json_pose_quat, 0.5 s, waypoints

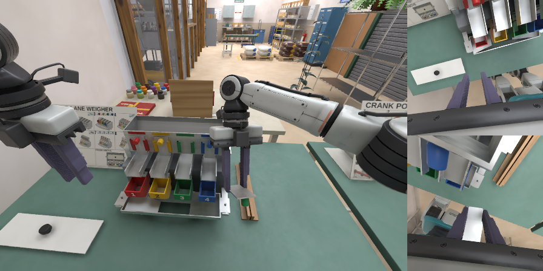R 429 -19 1003, -43 -12 -89, 37 -93 -5, 36. L 320 335 1093, 0 0 -100, 0 -100 0, 31. Base. Head 11 37. Camera 155 17 1374, 78 15 -60, 19 -98 0
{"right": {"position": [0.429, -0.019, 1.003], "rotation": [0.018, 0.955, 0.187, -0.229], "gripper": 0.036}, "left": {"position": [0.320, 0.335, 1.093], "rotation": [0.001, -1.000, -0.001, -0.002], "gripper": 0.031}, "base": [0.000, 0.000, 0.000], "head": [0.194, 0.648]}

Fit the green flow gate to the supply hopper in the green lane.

{"right": {"position": [0.405, 0.012, 1.026], "rotation": [-0.078, 0.916, -0.131, -0.372], "gripper": 0.030}, "left": {"position": [0.334, 0.266, 1.109], "rotation": [-0.018, -0.988, 0.150, -0.036]}}
